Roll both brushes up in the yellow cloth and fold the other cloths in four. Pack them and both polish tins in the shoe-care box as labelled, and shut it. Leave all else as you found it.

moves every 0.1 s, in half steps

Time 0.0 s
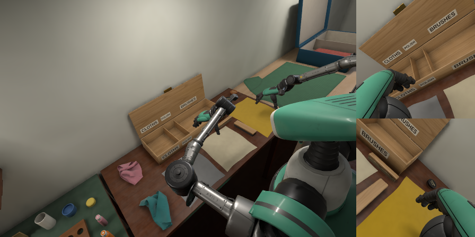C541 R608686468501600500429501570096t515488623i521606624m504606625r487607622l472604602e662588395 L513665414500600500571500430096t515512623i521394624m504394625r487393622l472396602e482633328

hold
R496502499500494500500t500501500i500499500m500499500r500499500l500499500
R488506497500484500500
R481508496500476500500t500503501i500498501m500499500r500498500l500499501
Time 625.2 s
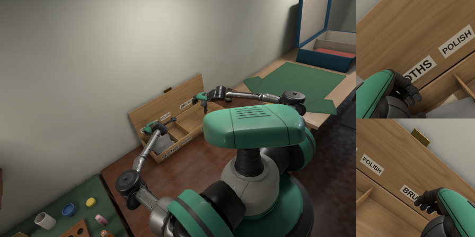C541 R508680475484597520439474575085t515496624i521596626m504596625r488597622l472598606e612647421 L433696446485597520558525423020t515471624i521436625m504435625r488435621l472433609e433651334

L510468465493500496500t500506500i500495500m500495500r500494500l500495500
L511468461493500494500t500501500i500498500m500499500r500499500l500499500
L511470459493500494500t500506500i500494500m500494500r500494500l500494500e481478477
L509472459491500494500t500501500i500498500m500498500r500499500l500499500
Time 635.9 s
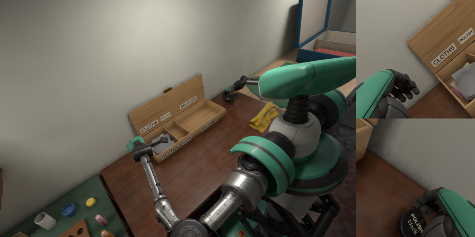C541 R569721541500600500444500583076t515501624i521592625m504593625r488593622l472594608e647659468 L430667391485595527547531417049t515486624i521421625m504421625r487421621l472418609e486634282

hold
Rt500502500i500499500r500498500l500499500
Rt500508500i500496500m500498500
Rt500502500i500499500m500499500
Rt500508500i500496500m500497500
Rt500500499i500498500m500496500r500496500l500497501
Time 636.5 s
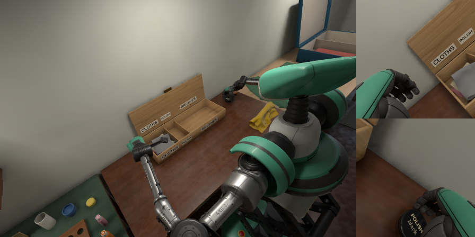C541 R569721541500600500444500583069t515506624i521590626m504591625r488592622l472593608e647659468 L430667391485595527547531417049t515486624i521421625m504421625r487421621l472418609e486634283

Rt500505500m500499500
Rt500501500i500499500m500498500r500499500l500494501
Rr500496500l500496501
Rt500507500i500497500m500497500
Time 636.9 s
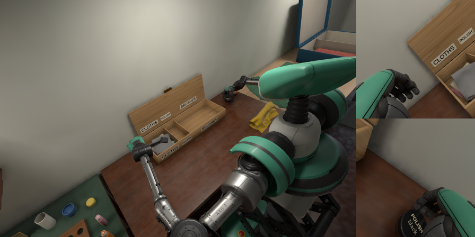C541 R569721541500600500444500583063t515510624i521587625m504588625r488587622l472587609e647659468 L430667391485595527547531417049t515486624i521421625m504421625r487421621l472418609e486634283

Rt499500500i500498500r500499500
Rt500502500m500499500r500498500
Rt500497500i500498500m500498500
Rt500501500i500495500m500495500r500495500l500497500
hold
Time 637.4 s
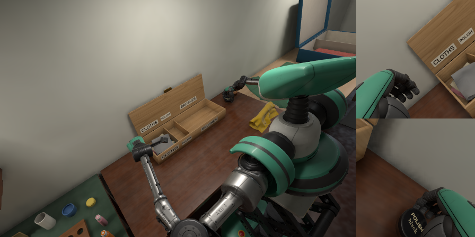C541 R569721541500600500444500583059t515511624i521585625m504586625r488585622l472587609e647659468 L430667391485595527547531417049t515486624i521421625m504421625r487421621l472418609e486634282

Rt500503500i500499500m500499500
Rt501510500i500497500m500499500r500497500l500497500
Rt501516498i500494499m500498499
Ri500492499
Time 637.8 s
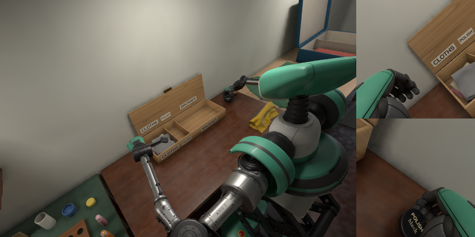C541 R569721541500600500444500583053t515515625i521583625m504582625r488580622l472582609e647659468 L430667391485595527547531417049t515486624i521421625m504421625r487421621l472418609e486634282

Rt501514498i500490499m500497499
Rt501515497i499487499m500494499r500498500l500498500
Rt501515498r500497500l500497500
hold
hold
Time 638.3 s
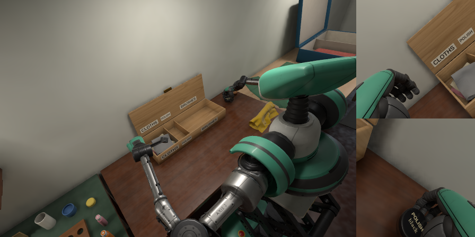C541 R569721541500600500444500583051t515516624i521582625m504582625r488577622l472578609e647659468 L430667391485595527547531417049t515486624i521421625m504421625r487421621l472418609e486634282

hold
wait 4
R500490498t501517497i500488499
R499480496
R497468495
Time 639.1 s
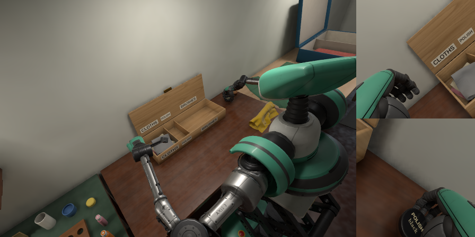C541 R569720541500600500444500583051t515516624i521582625m504582625r488577622l472578609e647659468 L430667391485595527547531417049t515486624i521421625m504421625r487421621l472418609e486634283

R495464495
R495458495
R495456493
R494456492
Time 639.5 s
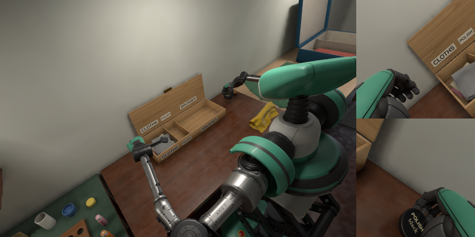C541 R567712540500600500444500583051t515516624i521582625m504582625r488577622l472578609e649656468 L430667391485595527547531417049t515486624i521421625m504421625r487421621l472418609e486634282

R494456492
R492458490
R490462490
R483466484
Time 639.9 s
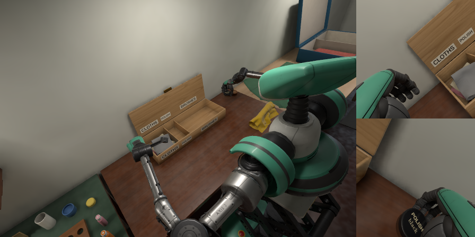C541 R566704538500600500444500583051t515516624i521582625m504582625r488577622l472578609e649654469 L430667391485595527547531417049t515486624i521421625m504421625r487421621l472418609e486634283

R476466478500498500500
R466468468500494500500
R460468460498494500500
R451470454498492500500
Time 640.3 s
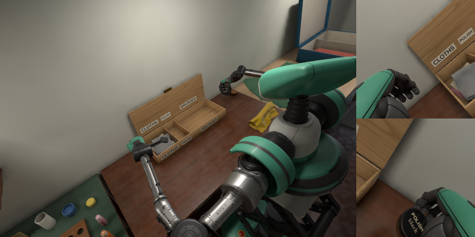C541 R561698533500600500442500581051t515516624i521582625m504582625r488577622l472578609e647653469 L430667391485595527547531417049t515486624i521421625m504421625r487421621l472418609e486634283

R445472453500492500500e478494507
R443480452500492500500e473496508
R444486450500492500500e472500508
R444494450500494500500e468506505
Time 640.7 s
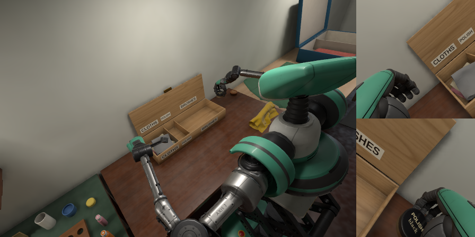C541 R548693522500600500437500578051t515516624i521582625m504582625r488577622l472578609e642653471 L430667391485595527547531417049t515486624i521421625m504421625r487421621l472418609e486634283

R441498452500494500500e464506504
R437500451500494500500
R436500448500494500500
R432498446500492500500
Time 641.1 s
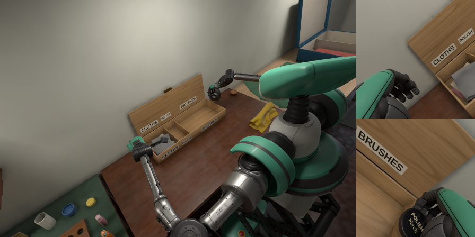C541 R536693512500600500434500575051t515516624i521582625m504582625r488577622l472578609e634655472 L430667391485595527547531417049t515486624i521421625m504421625r487421621l472418609e486633282

R429500443500492500500
R427500440500494500500
R426500438500494502500e441502499
R426498438500494502500
